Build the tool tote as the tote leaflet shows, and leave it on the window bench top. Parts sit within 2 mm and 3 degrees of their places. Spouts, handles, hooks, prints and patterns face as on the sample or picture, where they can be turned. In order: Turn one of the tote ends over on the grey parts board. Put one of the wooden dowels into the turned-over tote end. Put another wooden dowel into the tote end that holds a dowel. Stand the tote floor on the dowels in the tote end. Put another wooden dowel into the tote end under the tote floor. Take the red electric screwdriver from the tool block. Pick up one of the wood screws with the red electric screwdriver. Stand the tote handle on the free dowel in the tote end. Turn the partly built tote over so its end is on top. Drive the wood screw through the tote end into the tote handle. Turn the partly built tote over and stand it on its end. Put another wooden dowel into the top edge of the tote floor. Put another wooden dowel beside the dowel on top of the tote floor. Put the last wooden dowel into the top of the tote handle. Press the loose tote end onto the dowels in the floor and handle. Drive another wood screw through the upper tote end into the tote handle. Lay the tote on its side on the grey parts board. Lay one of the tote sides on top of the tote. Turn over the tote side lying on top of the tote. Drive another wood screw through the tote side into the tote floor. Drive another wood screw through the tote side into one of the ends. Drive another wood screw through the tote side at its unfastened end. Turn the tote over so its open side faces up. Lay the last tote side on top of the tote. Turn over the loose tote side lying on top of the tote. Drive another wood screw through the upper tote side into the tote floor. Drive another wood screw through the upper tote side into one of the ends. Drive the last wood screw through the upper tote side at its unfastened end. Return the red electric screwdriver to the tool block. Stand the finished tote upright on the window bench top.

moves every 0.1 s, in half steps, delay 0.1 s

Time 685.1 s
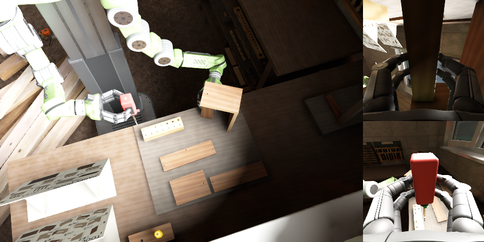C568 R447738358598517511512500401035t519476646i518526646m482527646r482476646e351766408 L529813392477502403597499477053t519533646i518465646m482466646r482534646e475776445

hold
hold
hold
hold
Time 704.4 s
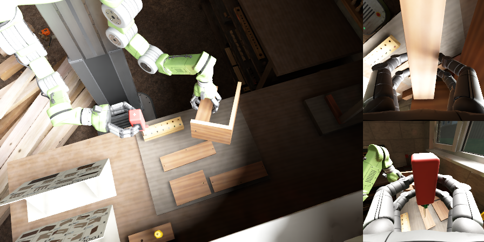C568 R458730339599517496496500400035t518477645i518528646m482528646r482477645e360763395 L524786379508597477595486473053t520533646i518465646m482466646r482535646e464765428

R484516498 L516494504540496475500i497556470m497555470r497444469
R490508502 L516496502540496475500i497556470m497555470r497444469
L516498502542498473500i497556470m497555470r497445469
L516502502542500473500i497556470m497555470r497445469
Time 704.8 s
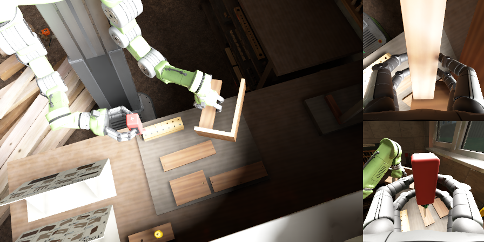C568 R454735338598517496496500400035t518477645i518528646m482528646r482477645e358764397 L529786381525596514594480471053t520533646i518465646m482466646r482534646e465762420

L518504500542502473500i497556470m497555470r497445469
L518506500540506473500i497556470m497555470r497445469
L518510500540508473500i497556470m497555470r497445469
L516512500542512473500i497556470m497555470r497445469
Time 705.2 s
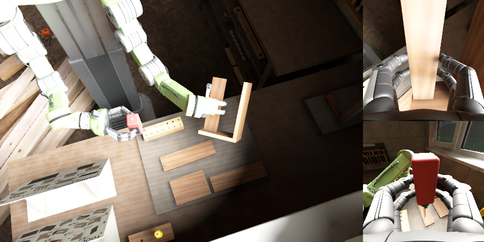C568 R455736338598517496496500400035t518477645i518528646m482528646r482477645e358764397 L535788381541580543589475462053t520533646i518465646m482466646r482534646e465766412

R494496504 L516514498542514473500i497556470m497555470r497445469
L516516498540518473500i497556470m497555470r497445469
L516518498538522475500i497556470m497555470r497445469
L516522496538524475500i497556470m497555470r497445469
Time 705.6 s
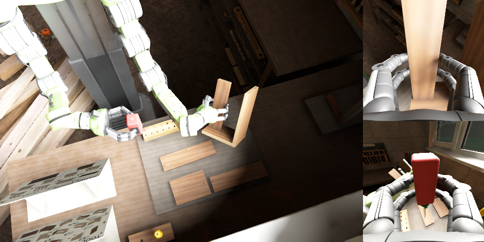C568 R454735338598517496496500400035t518477645i518528646m482528646r482477645e358764397 L539791381556558559581475448053t520534646i518465646m482466646r482534646e463771408

L516524494536528475500i497556470m497555470r497445469
L516526492536532475500i497556470m497555470r497445469
L514528490534534477500i497556470m497555470r497445469
L512530490530534479500i497556470m497555470r497445469
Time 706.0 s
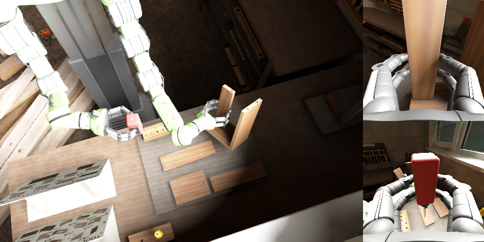C568 R454735338598517496496500400035t518477645i518528646m482528646r482477645e358764397 L544796379574529560566482427053t519534646i518465646m482466646r482534646e460775410

L510530488528536480500i497556470m497555470r497445469
L508530488524534484500i497556470m497555470r497445469
L508530488520530490500i497556470m497555470r497445469
L506530490514524494500i497556470m497555470r497445469
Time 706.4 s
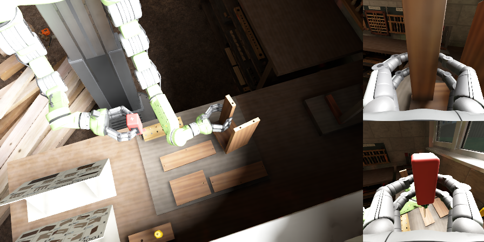C568 R454735338598517496496500400035t518477645i518528646m482528646r482477645e358764397 L548803375591503542542496409053t519534646i518465646m482465646r482534646e457778415

L502532494508516496500i497556470m497555470r497445469
L500528498502508496500i497556470m497555470r497445469
L500520502i497556470m497555470r497445469
L498510504i497556470m497555470r497445470
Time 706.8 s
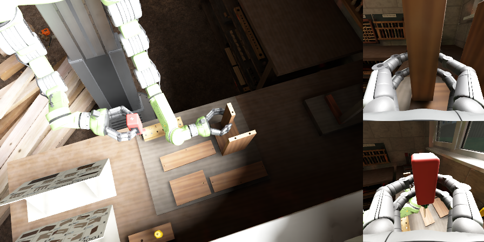C568 R454735338598517496496500400035t518477645i518528646m482528646r482477645e358764397 L549810372595497530530504405053t519534646i518465646m482465646r482534646e457779416

L496508504i497556470m497555471r497445470
Li497556470m497555471r497445470
Li497556470m497555470r497445469
Li497556470m497555471r497445470
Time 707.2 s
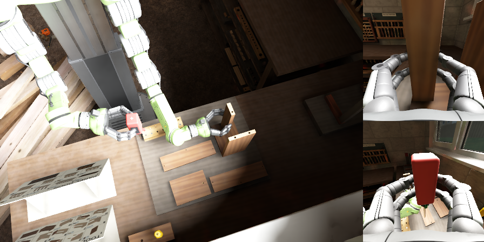C568 R454735338598517496496500400035t518477645i518528646m482528646r482477645e358764397 L549811373595497530530502405053t520533646i518465646m482466646r482534646e457778415

Li497556470m497555471r497445470
Li497556470m497555471r497445470
L498504502t499469489i497546481m497545481r497455481
L498502502t500489498i499517497m499517497r499483497
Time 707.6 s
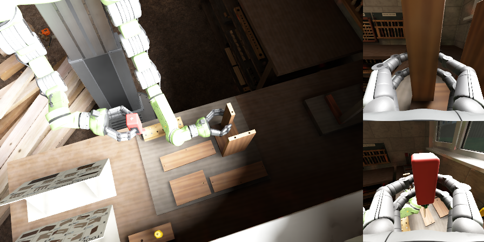C568 R454735338598517496496500400035t518477645i518528646m482528646r482477645e358764397 L549811372595497530530502405053t520533646i518465646m482466646r482534646e457778415

Lt500501500i500500501m500500501r500500501
L498500502t500501500i500499500m500499500r500501500
L498498504t500502500i500499500m500499500r500502500
Lt500502500i500499500m500499500r500502500
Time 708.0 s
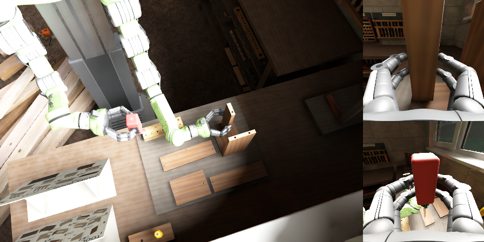C568 R454735338598517496496500400035t518477645i518528646m482528646r482477645e358764397 L549811372595497530530502405058t520535646i518461647m482462647r482536647e457778415

L494498502t500506500i500496500m500496500r500505500
L482498498t499510500i500491499m500491500r500510500
L470498493t499508500i500493499m500493500r500508500
L456498489i500496500r500505500
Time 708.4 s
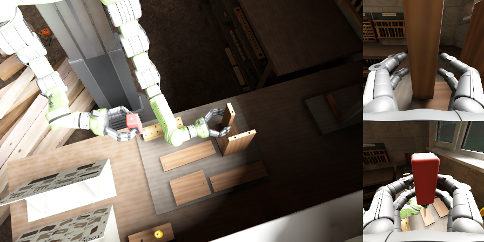C568 R454735338598517496496500400035t518477645i518528646m482528646r482477645e358764397 L547811372595497530530502405071t519543646i518456647m482457647r482543647e457778415

L450498487r500501500
L458498489
L472498494
L486498498
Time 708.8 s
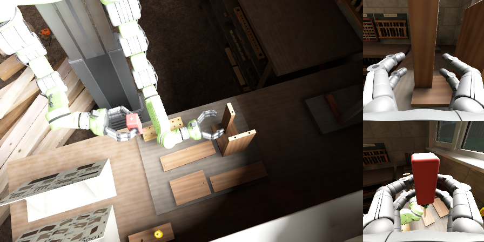C568 R454735338598517496496500400035t518477645i518528646m482528646r482477645e358764397 L539811369595497530530502405076t519545646i518454647m482455647r482545647e454779415

L494500500
Rt501538479i499446466m499446466r499549468
hold
R496496500 L498496502498500500500t500496501i500502500m500503500r500497500
